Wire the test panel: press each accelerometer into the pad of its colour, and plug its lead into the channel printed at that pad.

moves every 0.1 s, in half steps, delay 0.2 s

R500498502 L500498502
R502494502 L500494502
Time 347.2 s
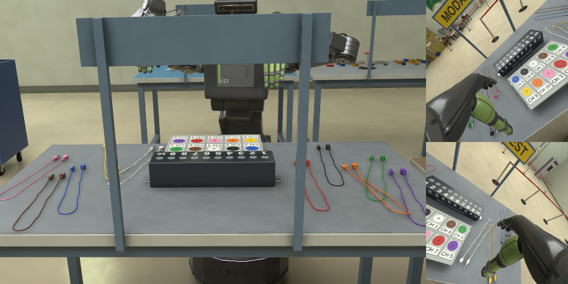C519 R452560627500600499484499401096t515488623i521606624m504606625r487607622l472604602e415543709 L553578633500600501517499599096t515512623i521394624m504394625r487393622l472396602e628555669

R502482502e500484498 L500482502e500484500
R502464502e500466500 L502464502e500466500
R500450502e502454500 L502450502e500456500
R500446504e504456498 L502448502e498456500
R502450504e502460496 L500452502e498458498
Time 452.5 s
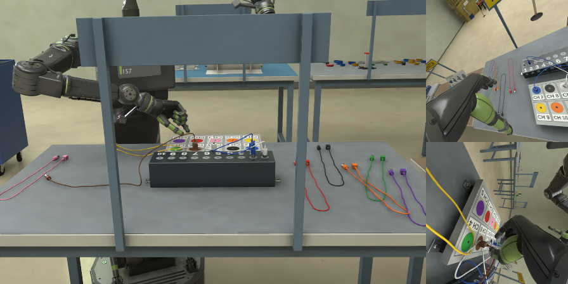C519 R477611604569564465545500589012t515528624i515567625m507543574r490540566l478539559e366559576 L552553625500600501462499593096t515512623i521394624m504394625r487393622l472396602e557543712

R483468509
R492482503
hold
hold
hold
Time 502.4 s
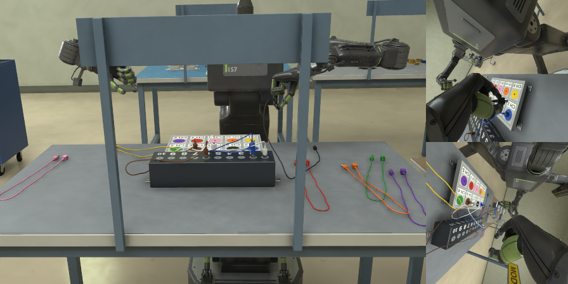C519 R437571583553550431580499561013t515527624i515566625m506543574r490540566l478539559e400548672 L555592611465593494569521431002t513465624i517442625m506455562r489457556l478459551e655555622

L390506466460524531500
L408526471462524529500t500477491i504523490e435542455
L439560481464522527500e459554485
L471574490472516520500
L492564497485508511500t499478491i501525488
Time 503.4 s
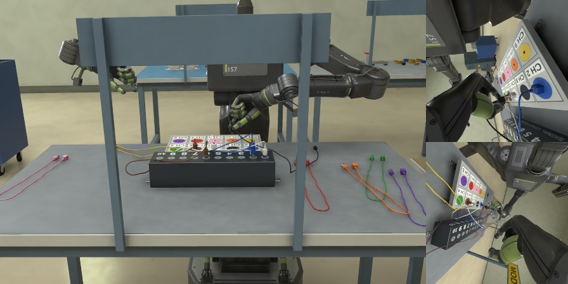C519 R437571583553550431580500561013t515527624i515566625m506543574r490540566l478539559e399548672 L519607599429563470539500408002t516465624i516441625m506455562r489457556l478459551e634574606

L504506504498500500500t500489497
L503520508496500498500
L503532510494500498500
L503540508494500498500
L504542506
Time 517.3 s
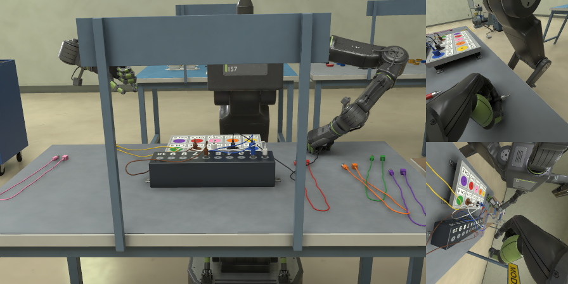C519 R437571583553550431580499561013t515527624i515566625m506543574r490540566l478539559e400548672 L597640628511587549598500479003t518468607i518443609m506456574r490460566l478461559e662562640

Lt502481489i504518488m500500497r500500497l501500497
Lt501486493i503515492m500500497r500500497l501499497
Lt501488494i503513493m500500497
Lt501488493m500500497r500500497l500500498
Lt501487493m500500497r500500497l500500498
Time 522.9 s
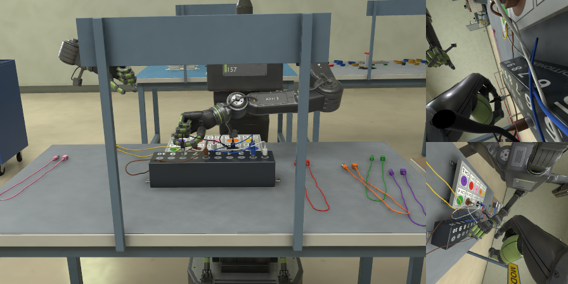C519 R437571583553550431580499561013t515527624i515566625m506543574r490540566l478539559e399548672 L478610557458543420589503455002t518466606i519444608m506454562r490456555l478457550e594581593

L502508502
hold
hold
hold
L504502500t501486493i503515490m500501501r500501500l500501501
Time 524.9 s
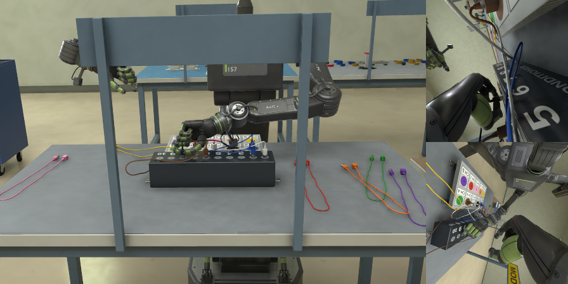C519 R437571584553550431580500561013t515527624i515566625m506543574r490540566l478539559e400548672 L478616557457542420589504454000t515464605i518443608m506455563r490457556l478458551e593586596

hold
L506528498
hold
L506520498t504486493i503516491
L506506498t501500500i500501500
L506500498t500502500i500498500
L504500498t500505500i499497500
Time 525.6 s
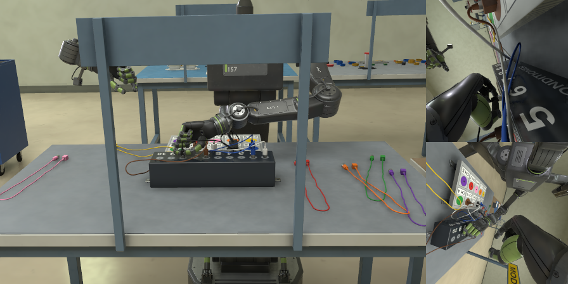C519 R437571584553550431580500561013t515527624i515566625m506543574r490540566l478539559e400548672 L478617557457543420589504454000t513463604i519442608m506455563r490457556l478458551e594586596

L508492507t501508500i499494499m500501503r500501502l500501501
L516478521t502507501i499494499m500501507r500503503l501502505
L523458538t503503501m500502507r500502506l501501504
L526438552t503500501i500499500m500500506r500501504l501502504
L526426550t502499501m500500505l501501504
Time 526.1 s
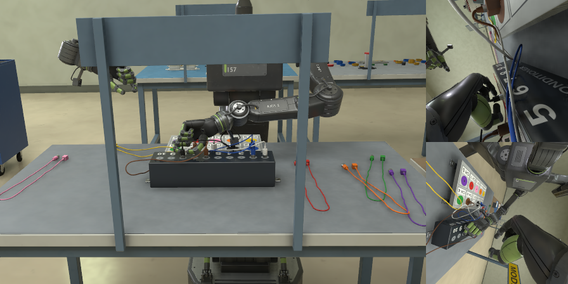C519 R437571583553550431580499561013t515527624i515566625m506543574r490540566l478539559e399548672 L480615558458544420589503455010t514471605i518435608m506456566r490458557l478460552e596585596

L521424540r500499504l501501504
L514432529i500501500l500499503
L509450517m500500501r500500502l500500502
L505470508r500500502l500500501
L504486504r500501501
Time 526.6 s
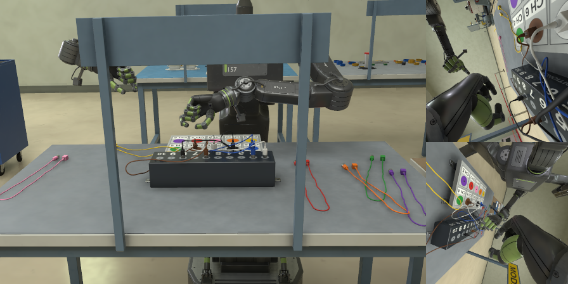C519 R437571583553550431580499561013t515527624i515566625m506543574r490540566l478539559e399548672 L485598569458543420589503455010t517471606i517434608m506457574r490459564l479461559e602579594

Lr500501501
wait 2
Lt501501501i500499502
Lt501507509i498491511
Lt501522517i497476517
Lt498534516i498468514
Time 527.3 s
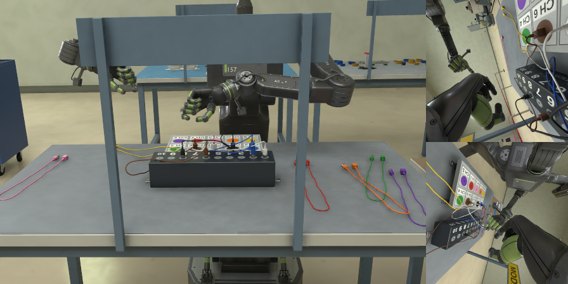C519 R437571583553550431580499561013t515527624i515566625m506543574r490540566l478539559e399548672 L486594570458544420589503455010t517471606i517435608m506457574r490460566l479461560e602577593

Lt498533507i500474505
Lt498520500i501484498
Lt499509498
hold
hold
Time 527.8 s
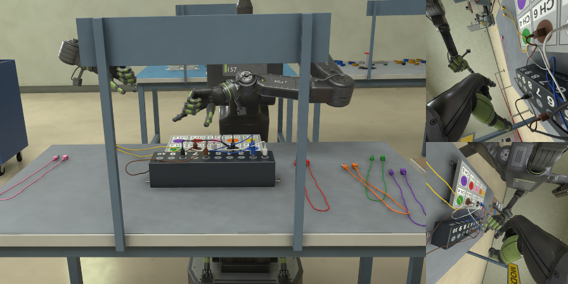C519 R437571583553550431580499561013t515527624i515566625m506543574r490540566l478539559e399548672 L486594570458544420589503455065t516509624i515400625m506457574r490460566l479461560e602577593

L524498504510498499500t500486501i500508500
L548498506522496496500t500483501i500511500
L574496506533494490500
L592498507543494489500t500488500i500510500
L602500506549494488500t500486500i500512500
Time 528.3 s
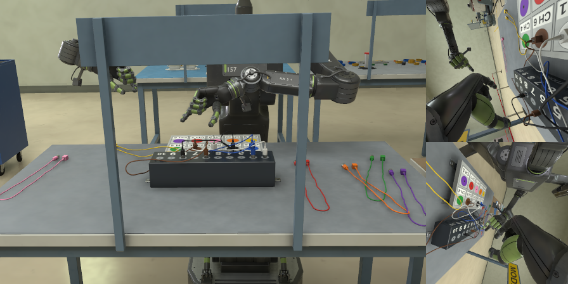C519 R437571583553550431580499561013t515527624i515566625m506543574r490540566l478539559e399548672 L492595571461553425590506457050t516498624i515408626m506457574r490460566l479461560e607574593

L606502506551492486500t500486500i500512500
L608500506551492486500t500489500i500511500
L606500504551492486500t500491500i500512500
L608502502551492486500t500492500i500512500
L608504504551492486500t500492500i500506500
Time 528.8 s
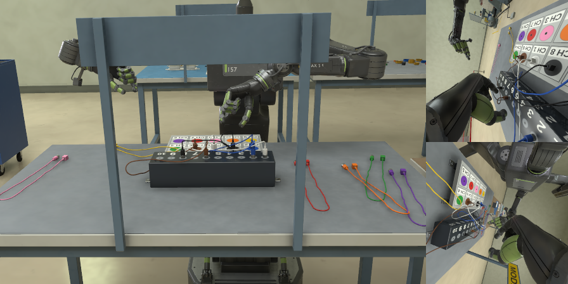C519 R437571583553550431580499561013t515527624i515566625m506543574r490540566l478539559e400548672 L520596573474585454594512468025t516481624i515425626m506457574r490460566l479461560e627557597

L608504504553492486500t500498500i500504500
L608504504553492486500t500497500e534494529
L608508504553492486500t500492498i501511497m500500499r500500499l500500499e532496528
L602514504551492486500t500498500i500501500m500500501r500500501l501500500e521500520
L594530501551492486500r500500501
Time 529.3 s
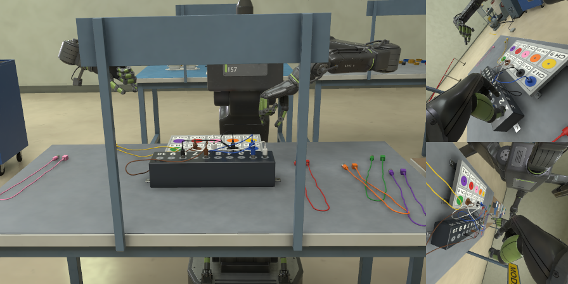C519 R437571583553550431580499561013t515527624i515566625m506543574r490540566l478539559e399548672 L549598575487599498597512481012t516473624i515434626m506457574r490460566l479461560e642554607

L584546500553492484500i499495501m500500501r500500501
L570566499553492486500
L558582500549492486500
L546588499545494485500
L536580501539494489500e462536475
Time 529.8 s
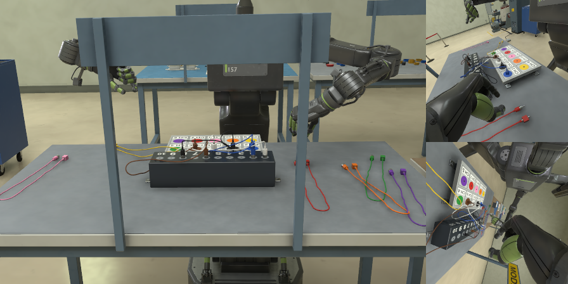C519 R437571583553550431580499561013t515527624i515566625m506543574r490540566l478539559e399548672 L572610577497590544600506493010t515471624i515435625m507457575r490460566l479461560e644558609

L522562502525496494500
L512542501
L504522502500500498500
hold
hold
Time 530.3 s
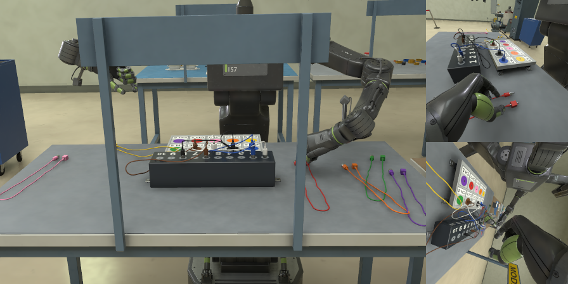C519 R437571583553550431580499561013t515527624i515566625m506543574r490540566l478539559e399548672 L579627578501576565600500498010t515471624i515435625m507457575r490460566l479461560e636567605

hold
L503504514
L504514530
L507522545500498500500
L506526549500496500500
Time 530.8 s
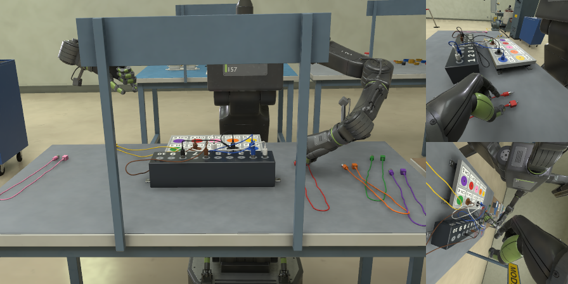C519 R437571583553550431580499561013t515527624i515566625m506543574r490540566l478539559e399548672 L578628579502577564600500498010t515471624i515435625m507457575r490460566l479461560e637568605

L505526538
L502526524
L501522510
L502516504
L502508502
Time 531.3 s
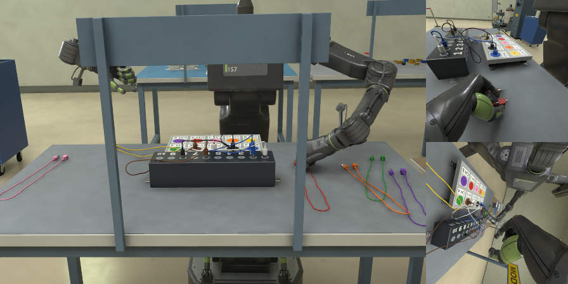C519 R437571583553550431580500561013t515527624i515566625m506543574r490540566l478539559e399548672 L579634588501577564600500499010t515471624i515435625m507457575r490460566l479461560e642570611

Lt499500500
hold
Lt498500500
Lt498495500i500504500
L502500502t499495500
hold
L502498502t499493499i501505500
hold
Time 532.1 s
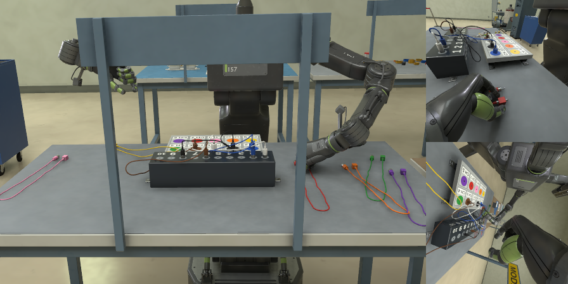C519 R437571583553550431580499561013t515527624i515566625m506543574r490540566l478539559e400548672 L579636589501577564600500499009t516471625i515437625m507457575r490460566l479461560e641571611

L502498502t498494499i500504500
Lt500492497i501508497m500500499r500500499l500500499
Lt501484494i502516493m500500497r500500497l500500498
Lt501487496i502513495l500500497
L502496502t501490497i502509497m500500497r500500497
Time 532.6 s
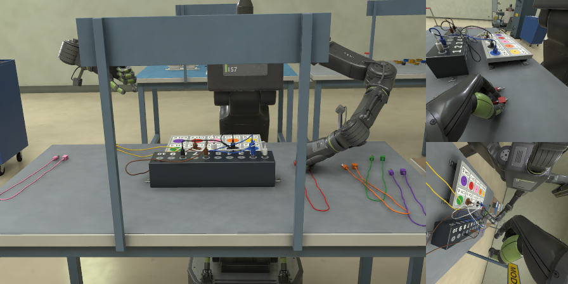C519 R437571583553550431580499561013t515527624i515566625m506543574r490540566l478539559e400548672 L579636589501577564600500499003t516467625i516440626m507457575r490460566l479461560e642571611

L500476502m500500497r500500497l501500497e506484500
L496450504496502504500m500500497r500500497e512472501
L481424511485510511500i501509497m500500497r500500497l501499498
L466406520475518518500m500500497r500500497l500500498
L458396525466522522500
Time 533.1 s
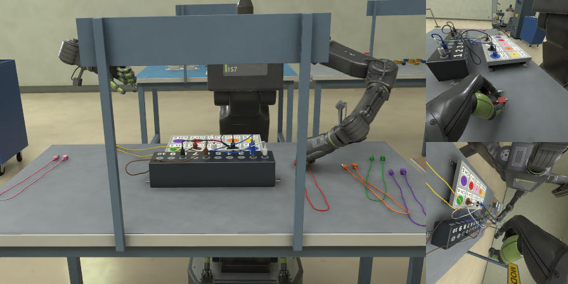C519 R437571583553550431580499561013t515527624i515566625m506543574r490540566l478539559e399548672 L579631589500577563600501499002t516466624i516441625m507456570r491460561l479461555e643568611

L454394527464522523500t501488496i501510496m500500497r499499497l500500498e517462509
L446400530464524525500t502486495i502513495m500500497e510466503
L435408533462526527500t502489496i502511496m500500497l500499499e498476494
L425426536462526527500t501487496i502513496r500499499l500499499e491488487
L415446540462526527500t501485495i503515494m500499498e480492476
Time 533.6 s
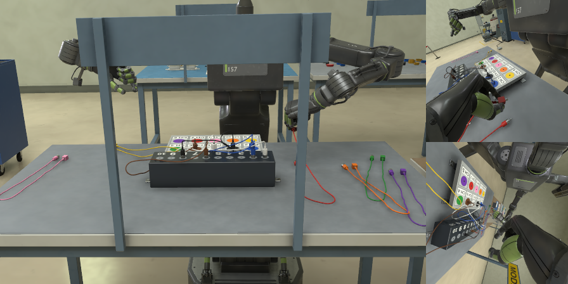C519 R437571583553550431580499561013t515527624i515566625m506543574r490540566l478539559e399548672 L568608593495591541597515480002t516466624i516441625m507456566r490460558l479461553e648559614

L404466545462526527500t501482494i503518493r500498499l500499499e467498465
L398482546464524525500t502480493i504520492
L394492548464524525500t502477492i504522491l500499499
L394498548464524525500t502478491r500499499
L396500548464522525500i502522490e428506450
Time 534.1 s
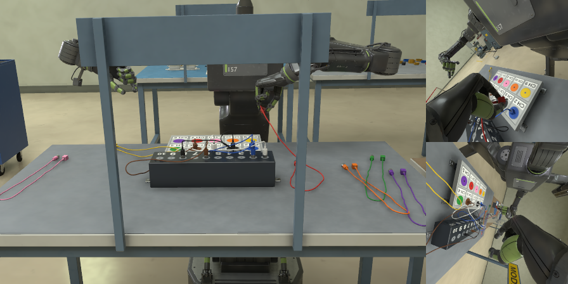C519 R437571583553550431580499561013t515527624i515566625m506543574r490540566l478539559e399548672 L541593603476597507581524447002t516466624i517441625m507455563r490458556l478459551e642557607

L394502548464522525500e420502450
L396502546464524525500e411504453
L394502546464524525500
L396508544464524527500
L405518541464522527500
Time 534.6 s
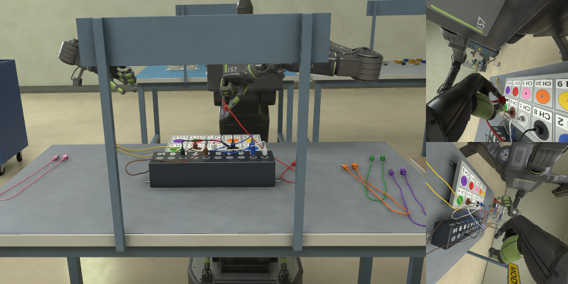C519 R437571583553550431580499561013t515527624i515566625m506543574r490540566l478539559e400548672 L511592615454587483561518423002t516465624i518441625m507455563r490457555l478458550e621559594

L431546531466520524500
L463570517468518520500
L487568507481512513500
L498548502492506505500t503479492
L502524500t504482494i501519492
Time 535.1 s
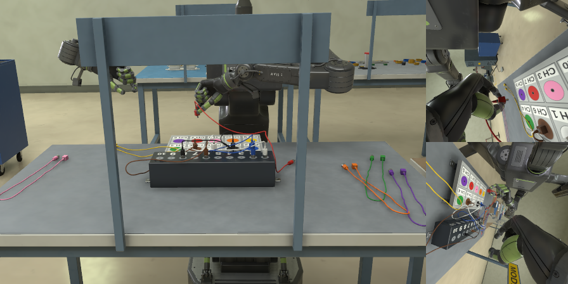C519 R436571583553550431580499561013t515527624i515566625m506543574r490540566l478539559e399548672 L489601623432567470542502409001t516465624i519441625m507455563r490457555l478458550e601567589

Lt503489497i499513495
Lt502491497i498510496
hold
L502500502t501490497i501509497
L504512504502500502500
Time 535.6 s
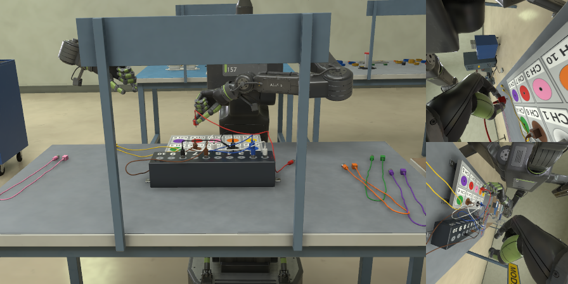C519 R437571583553550431580499561013t515527624i515566625m506543574r490540566l478539559e400548672 L488607623429564470539500408003t518466624i517441625m507455563r490457555l478458550e601571590

L504526504504500502500
L504536504506500502500
L504542504504500502500
L504536504
L504526504
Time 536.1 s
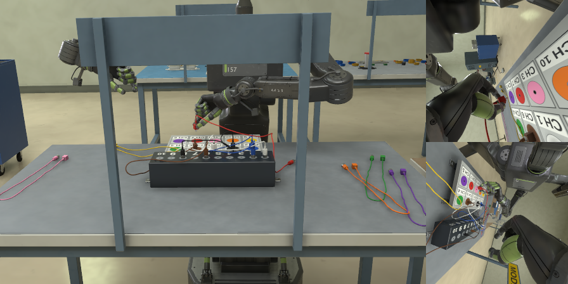C519 R437571583553550431580499561013t515527624i515566625m506543574r490540566l478539559e399548672 L488612624428564472539503408003t518466624i516441625m507455563r490457555l478458550e602575592

L502516502502500500500t499490497
L502512500
L502510502500500500500
L502508502
L502504502
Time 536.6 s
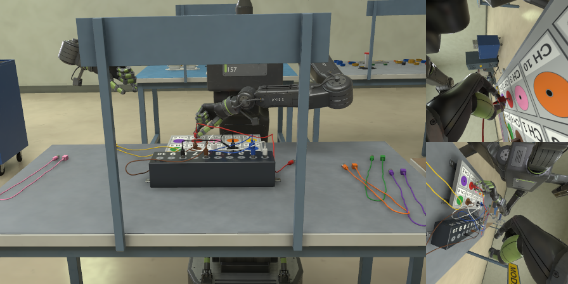C519 R437571583553550431580499561013t515527624i515566625m506543574r490540566l478539559e399548672 L489620624428564473539505408003t518466624i516441625m507455563r490457555l478458550e603578593

hold
hold
hold
hold
hold
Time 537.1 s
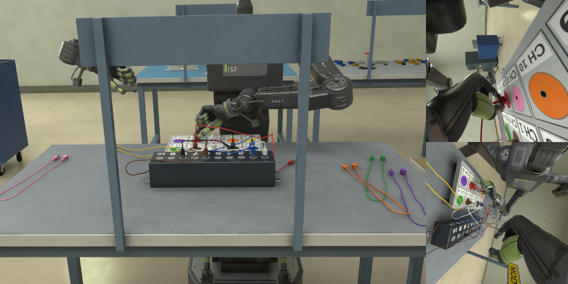C519 R437571583553550431580499561013t515527624i515566625m506543574r490540566l478539559e400548672 L489621624428564472539504408003t517466624i516441625m507455563r490457555l478458550e603579594

L500498504
hold
hold
hold
L502500502
L502502502
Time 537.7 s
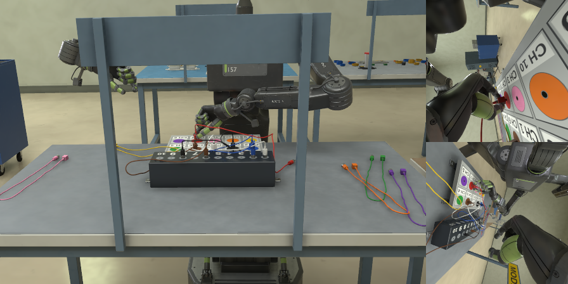C519 R437571583553550431580499561013t515527624i515566625m506543574r490540566l478539559e400548672 L488621624428564472539504408003t516466624i516441625m507455563r490457555l478458550e602579594

L502504502
L502506502
Lt501489497i502511496
Lt501486496i502513495
Lt502484495i503515494
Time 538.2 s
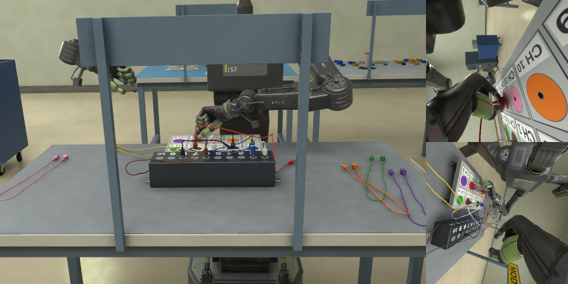C519 R437571583553550431580499561013t515527624i515566625m506543574r490540566l478539559e400548672 L489622624428564472539504408003t516466624i516441625m507455563r490457555l478458550e602580594

Lt502481493i503517493
Lt503479492i504519492
Lt501488496i501511496
L500498502t500499500i499501500
Lt499502500i498498500
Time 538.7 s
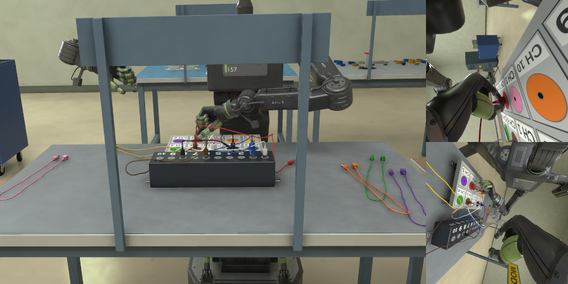C519 R437571583553550431580499561013t515527624i515566625m506543574r490540566l478539559e400548672 L488622624428564472539504408002t517466624i519442625m507455563r490457555l478458550e602580594

L502496502t500504500i499496500
L502494502t500504500i499496500
L502488502496500500500i499497500
L502484502494500498500t500502500i500498500m500500502r500501502l500501501
L502480502494500498500i500498500l501503503
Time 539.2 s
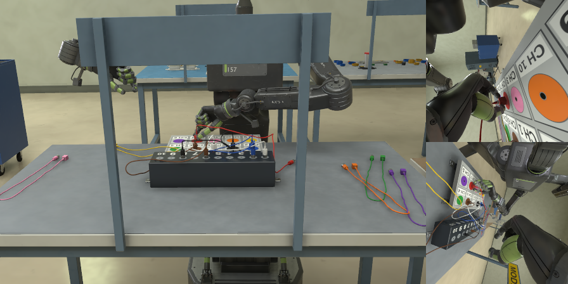C519 R437571583553550431580499561013t515527624i515566625m506543574r490540566l478539559e399548672 L488622625428564472539504408008t516470624i516438625m507455563r490457555l478458550e602580594

L502484502t500501500i500498500m500501507r500501505l500501504
L502492502498500500500t499501500i499498500m500501504r500501504l500501503
L502496502m499501507r500501507l501500506
Lm499500505
Lm500500505r500501504
